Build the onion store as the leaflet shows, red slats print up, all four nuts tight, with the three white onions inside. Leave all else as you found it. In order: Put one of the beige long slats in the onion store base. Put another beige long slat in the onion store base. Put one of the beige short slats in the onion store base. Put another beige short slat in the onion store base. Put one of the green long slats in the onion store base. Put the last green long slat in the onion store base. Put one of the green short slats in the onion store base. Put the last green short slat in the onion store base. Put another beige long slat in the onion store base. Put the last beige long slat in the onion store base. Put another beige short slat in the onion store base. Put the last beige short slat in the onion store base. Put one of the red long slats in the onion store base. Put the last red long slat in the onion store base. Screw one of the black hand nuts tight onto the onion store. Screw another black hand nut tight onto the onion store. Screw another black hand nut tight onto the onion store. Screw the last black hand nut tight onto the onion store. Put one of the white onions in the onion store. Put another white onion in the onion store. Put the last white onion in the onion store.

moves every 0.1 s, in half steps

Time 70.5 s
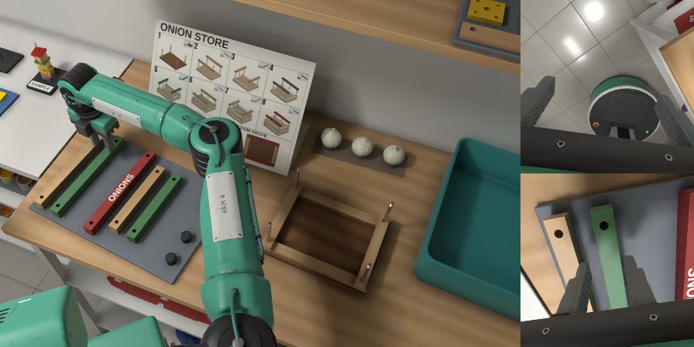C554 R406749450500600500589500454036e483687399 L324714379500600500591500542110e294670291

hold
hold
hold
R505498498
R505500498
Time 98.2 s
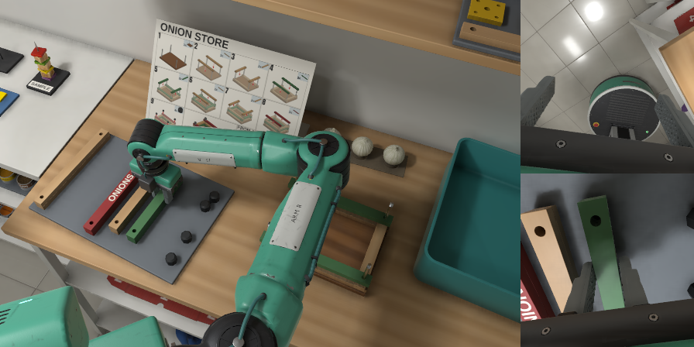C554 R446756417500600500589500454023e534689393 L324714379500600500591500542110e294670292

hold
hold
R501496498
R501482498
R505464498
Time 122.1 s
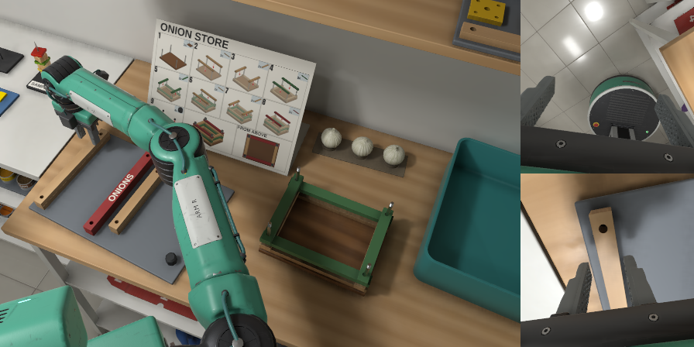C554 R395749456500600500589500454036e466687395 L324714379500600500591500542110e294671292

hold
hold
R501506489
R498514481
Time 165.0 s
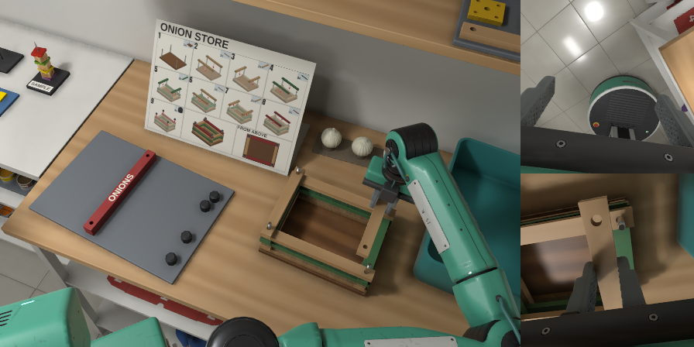C554 R571728394496600502591504459023e597691306 L324714380500600500591500542110e294671292

hold
R502498490
R506500481502500501500
R511502472
R511502470
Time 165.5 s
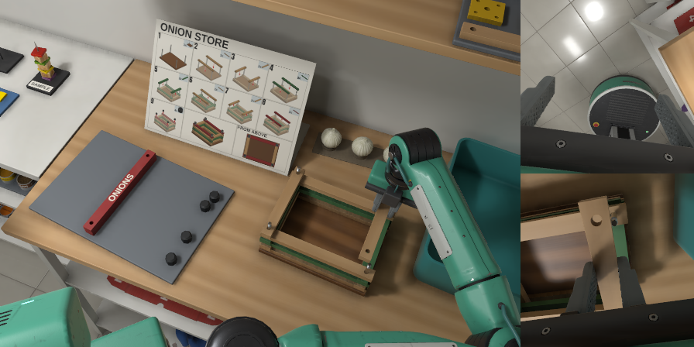C554 R572729391496600502591505459023e597692302 L324714380500600500591500542110e294671292

R509502476
R505502485
R502504492
R500508496
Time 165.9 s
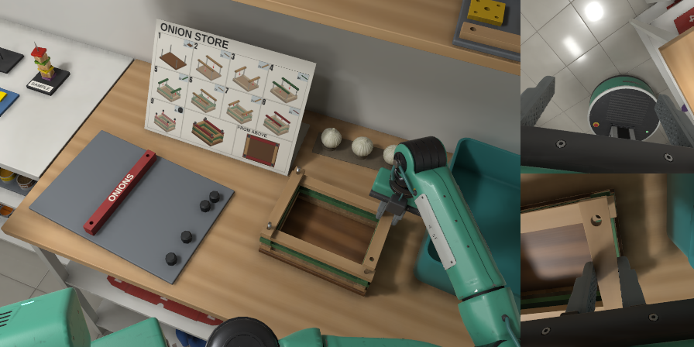C554 R574729388496600502591505459023e597692298 L324714379500600500591500542110e294671292

R500512496
R500514496
R501512498495500502500e500506509
R501512498492500503500
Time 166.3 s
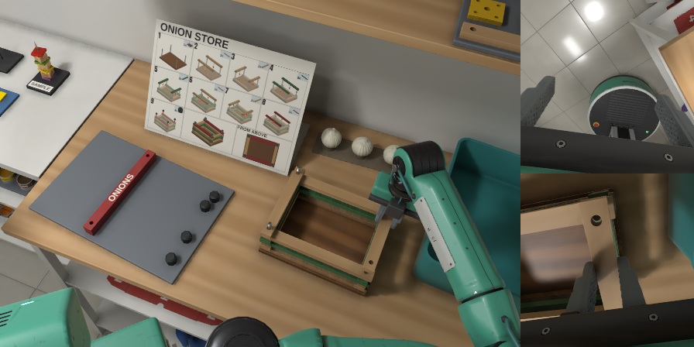C554 R574733388495600501591505459023e597692298 L324714379500600500591500542110e294671292

R500516500
R499518497
R497514497503500493500
R497510497505500489500
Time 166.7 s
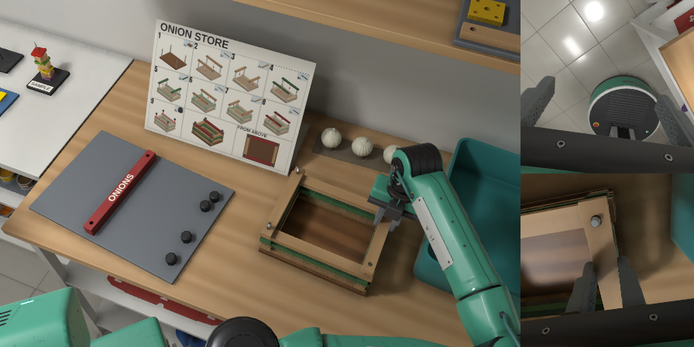C554 R574737388496600499591503459023e597692299 L324714380500600500591500542110e294671292

hold
R499500497502500496500
R499498497
hold
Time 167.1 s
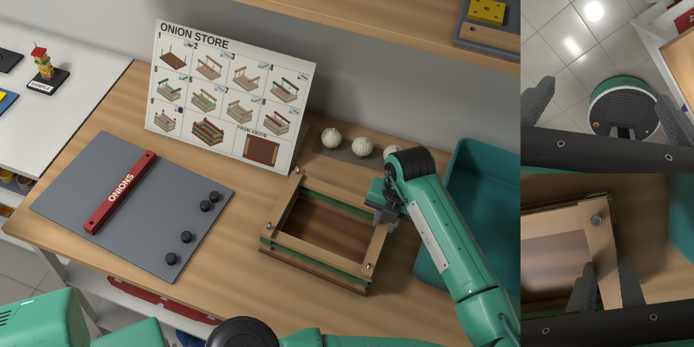C554 R574738388500600501591500459023e597692298 L324714380500600500591500542110e294671292

R499498497
R499508497
R499518497
R499518497
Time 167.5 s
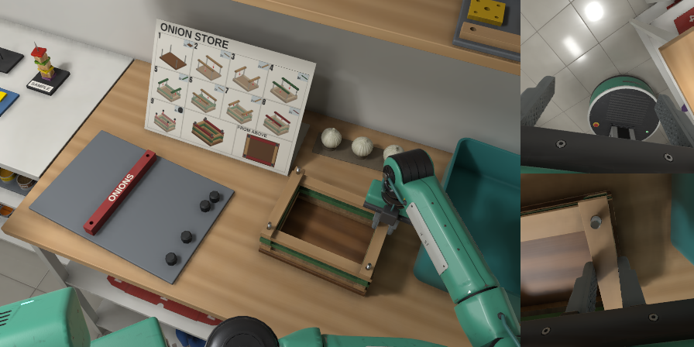C554 R574740388500600501591500459023e597691298 L324714380500600500591500542110e294671292

R499512497
hold
R499502497500500500500
hold
hold
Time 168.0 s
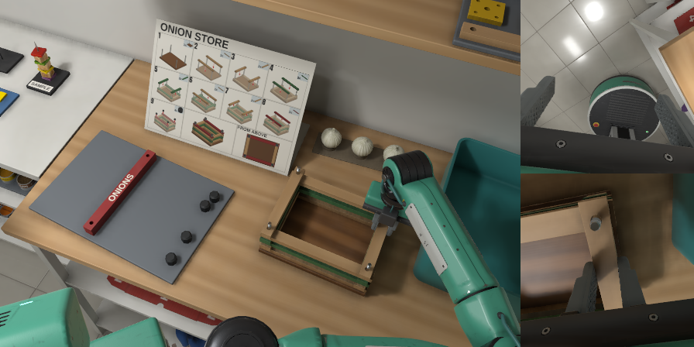C554 R574741388500600501591500459023e597691298 L324714379500600500591500542110e294671292

R499502497500500500513
hold
hold
hold
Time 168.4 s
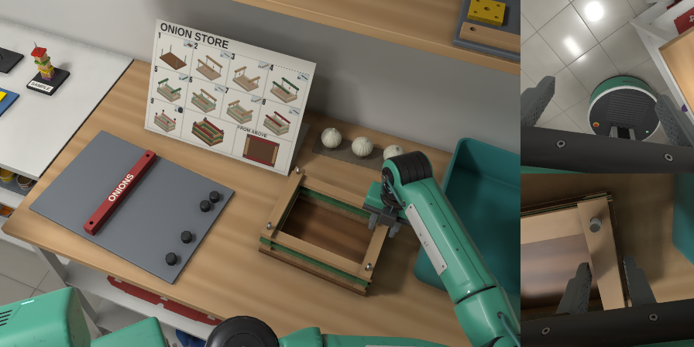C554 R574742388500600500591500459036e597691298 L324714380500600500591500542110e294671292

R499488497
R499474497
R491458500e500502515
R475446506e501504522
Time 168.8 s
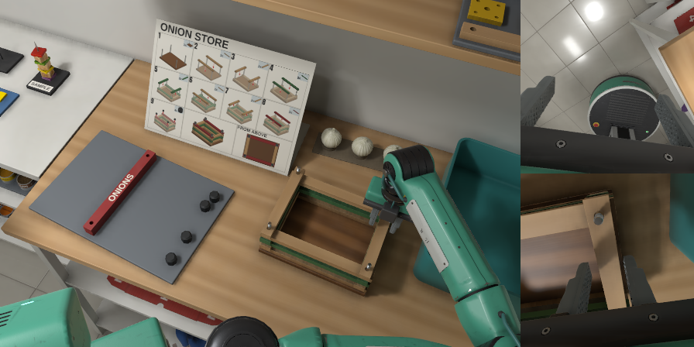C554 R573736388500600500591500459036e597691299 L324714379500600500591500542110e294671292

R451450515e500498544
R423466524e499490561
R403482530e496488577
R395490533500502500500e492488584
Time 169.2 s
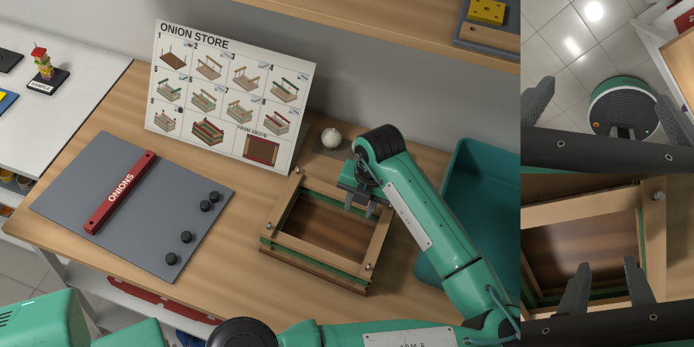C554 R556730394500600500591500459036e597690310 L324714380500600500591500542110e294671292

R395496533 Le501498503
R394496535e482486593
R395498533
R395500533500502500500
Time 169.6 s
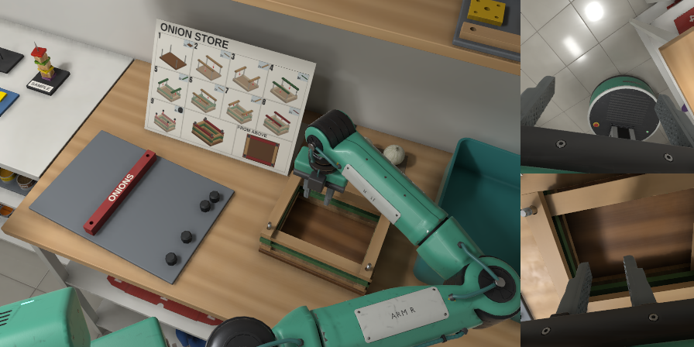C554 R534730402500600500591500458036e593687329 L324714380500600500591500542110e294671292

R394500535
R394502535
R396502534
R396504534
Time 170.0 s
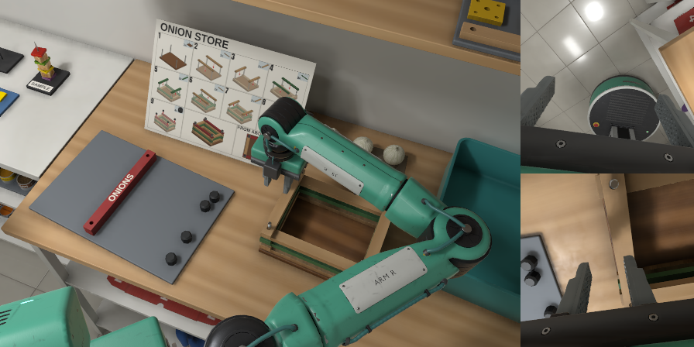C554 R512730410500600500590500457036e585684349 L324714380500600500591500542110e294671292

R395506533502502501500
R394508535
R394508535e427486588
R396510534
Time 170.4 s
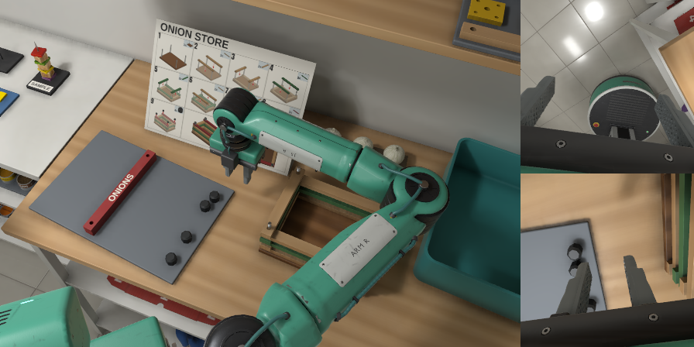C554 R493732416500600500590500456036e571682368 L324714380500600500591500542110e294671292

R396510534
R396514534500502500500
R396516534
R396518534
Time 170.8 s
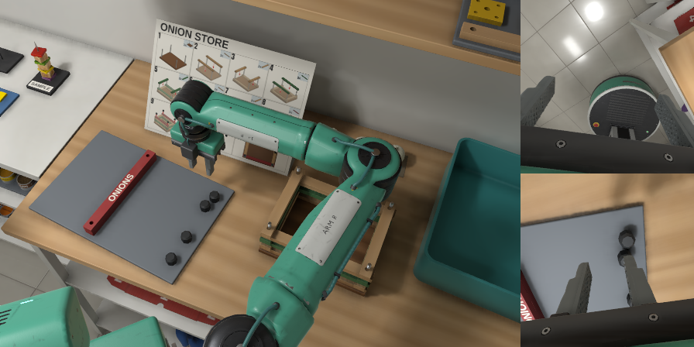C554 R471735424501600500589499455036e553681383 L324714380500600500591500542110e294671292

R396518534
R398518535502502501500e405502549
R399520533e400502545 Le502500505
R399520533
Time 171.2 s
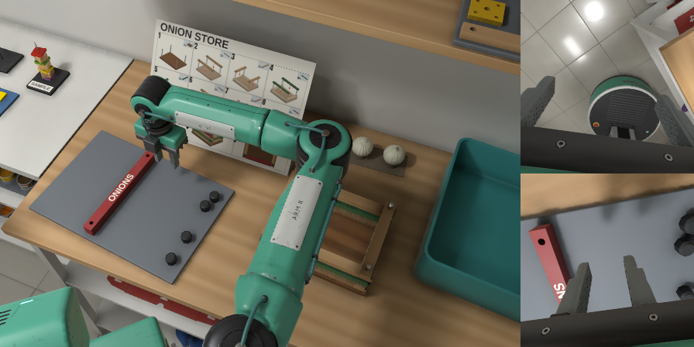C554 R447740433501600500589499455036e533681393 L324714380500600500591500542110e294671292

R404522531
R414530529
R433532522
R458532514
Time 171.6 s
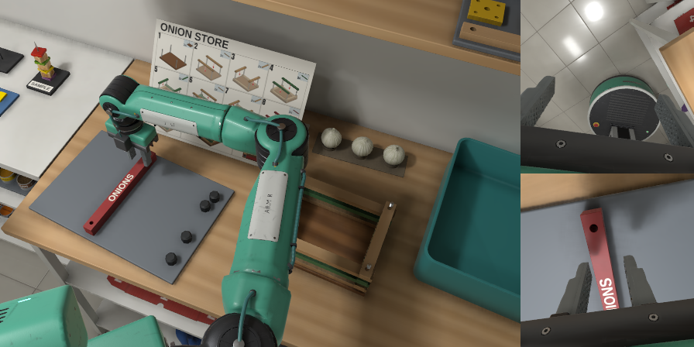C554 R430747438501600500589499454036e515684399 L324714380500600500591500542110e294671292

R482522505
hold
hold
R503498499
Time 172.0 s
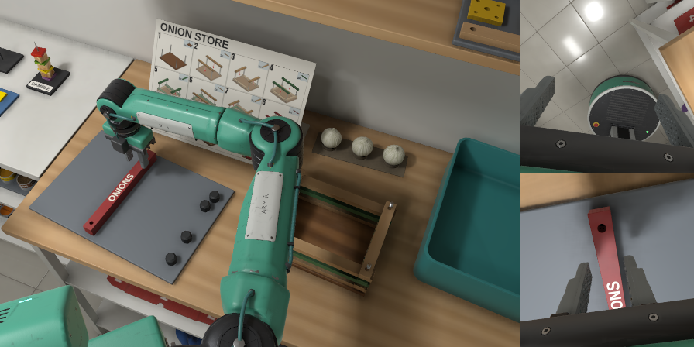C554 R429749439500600500589500455036e512686399 L324714379500600500591500542110e294671292

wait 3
R503498499
hold
R503498499500502500500
hold
hold
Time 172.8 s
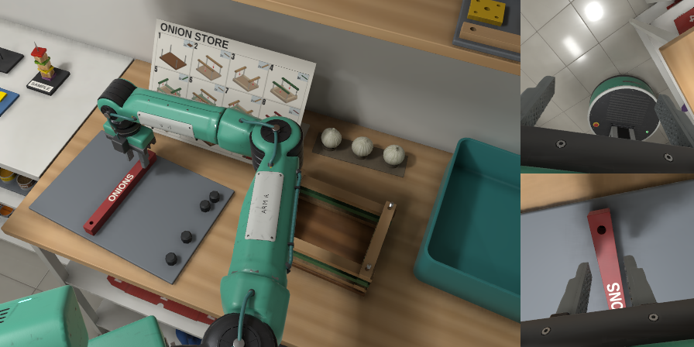C554 R429749439500600500589500454036e512686399 L324714379500600500591500542110e294671292

R498504490
R495512482
R494520480
R493524481
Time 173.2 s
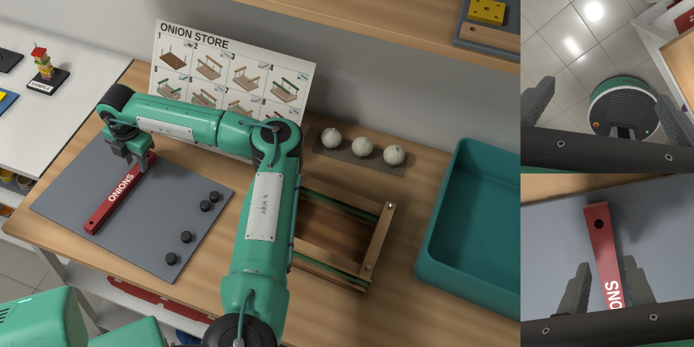C554 R428751437500600500589500454036e512687399 L324714379500600500591500542110e294671292

R495524487
R498520495
R503512499
hold
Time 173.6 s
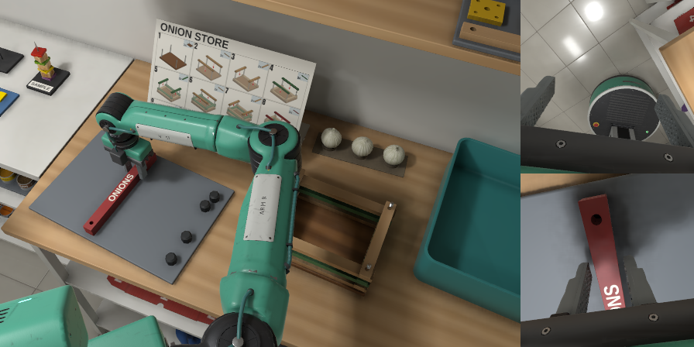C554 R427756435500600500589500454036e512689399 L324714379500600500591500542110e294671292

hold
hold
R501496498500502500464
hold
R501498498
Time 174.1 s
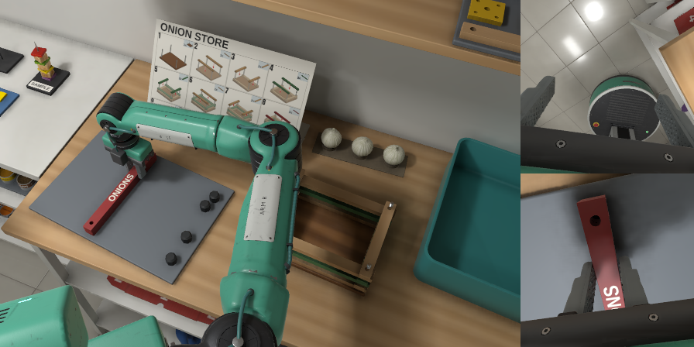C554 R427756436500600500588500453024e512689399 L324714379500600500591500542110e294671292

hold
R501496498
R501482498
R503464497502498501500
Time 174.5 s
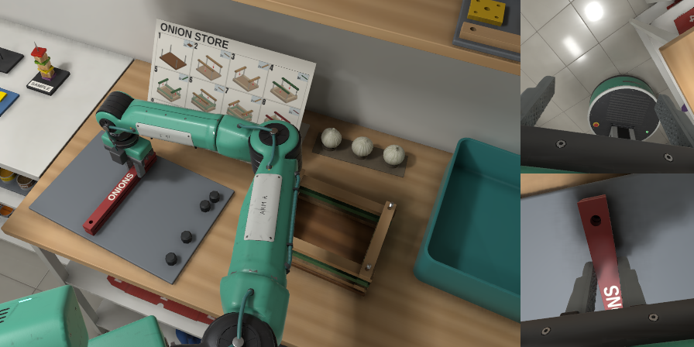C554 R427754436501600500588500453023e512688399 L324714380500600500591500542110e294671292

R514440493502492501500
R529424485500486500500
R553424471500474500500
R575434462498464499500e575470481
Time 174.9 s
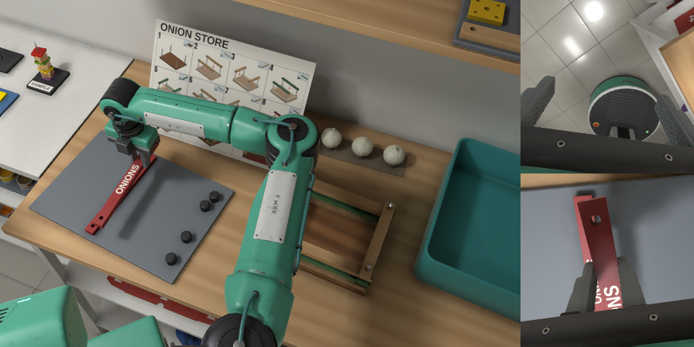C554 R435740432500600502594500466023e519682398 L324714379500600500591500542110e294671292

R589444455498458499500e587476474
R594452453498456499500e590478466
R597462452500454500500 Le504504506
R597464452501452498500
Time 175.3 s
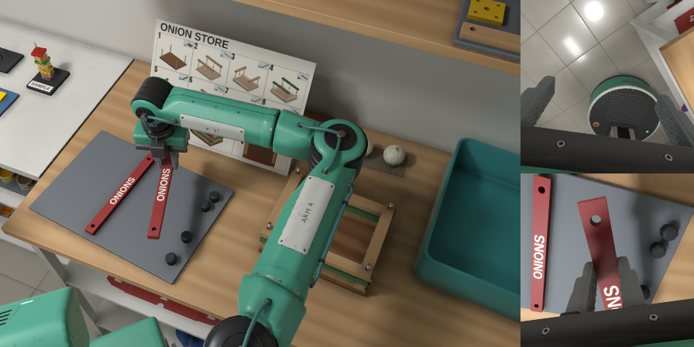C554 R452732424500600502600500493023e539678391 L324715379500600500591500542110e294671292

R598470450499450497500
R600480449499450497500
R600482449498452499500
R601484447498452499500
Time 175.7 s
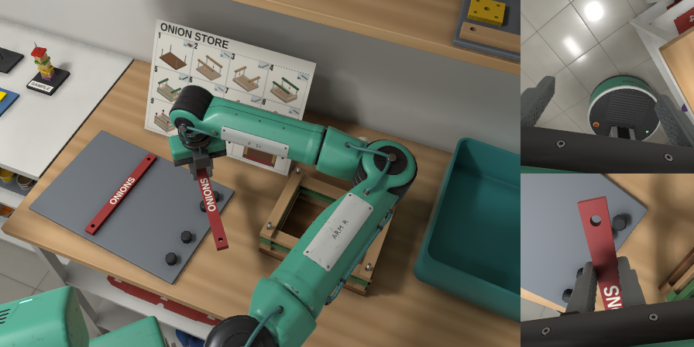C554 R475726412500600503595499533023e559678379 L324714380500600500591500542110e294671292

R601488447499450497500
R600494449501450498500
R600496449501450498500
R600498449499450497500
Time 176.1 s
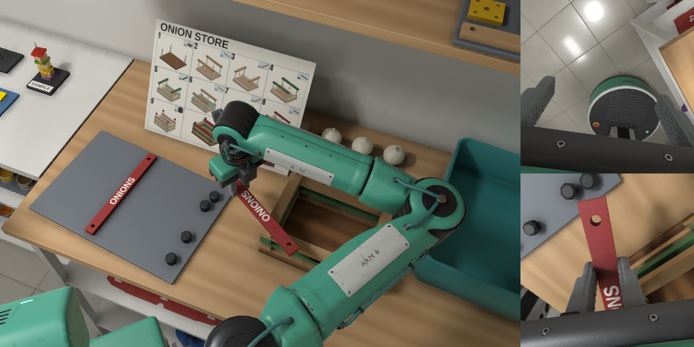C554 R496725402501600504577497564023e576681362 L324714379500600500591500542110e294671292

R600500449499450497500
R598502450499452497500
R587502454499458497500
R573504461499464497500
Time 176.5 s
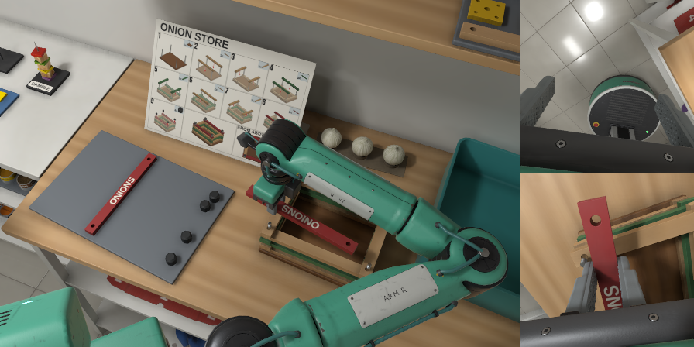C554 R514726393501600504555496584023e589685340 L324714379500600500591500542110e294671292

R553508471501472498500
R532510482501482498500
R516506490
hold
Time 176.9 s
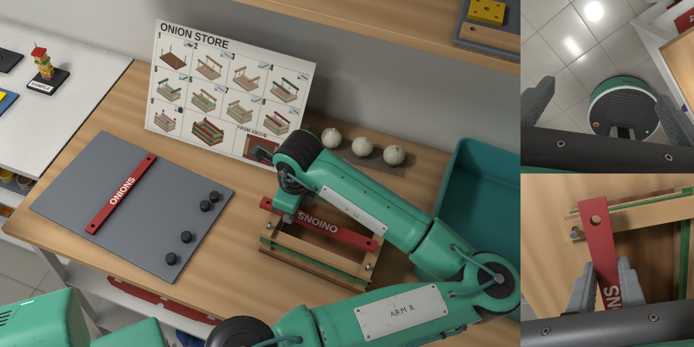C554 R522728389501600504542495591023e593686330 L324714380500600500591500542110e294671292

hold
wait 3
R497498497
hold
hold
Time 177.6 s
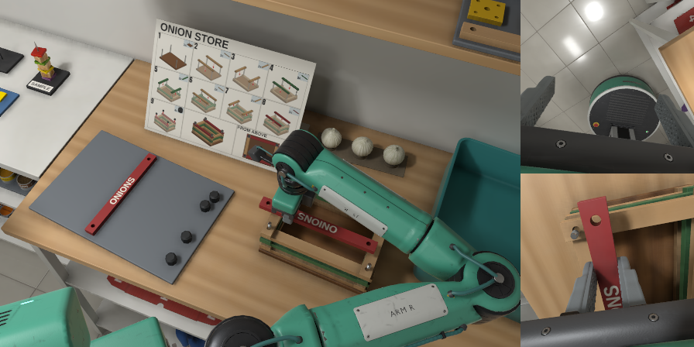C554 R522728389502600504542495590023e593686330 L324714380500600500591500542110e294671292

hold
R501498489499498497500e500508500
R502498477
R502498466498500495500
